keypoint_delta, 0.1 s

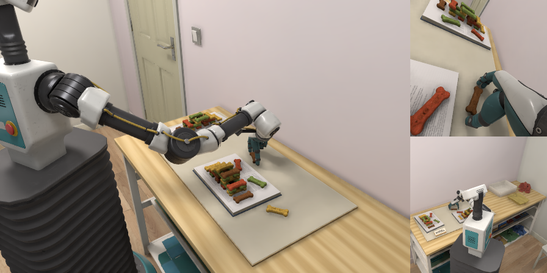R 164 709 1039, 0 100 0, -10 0 100, 78, tips 15 0 125, 24 93 126, 6 93 125, -10 40 66, -21 39 59. Base. Camera 734, -2 51 86, 100 5 0

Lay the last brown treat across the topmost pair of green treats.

R500507499500500496499500505t500500500i500500500m500500500l499500499 B500500500
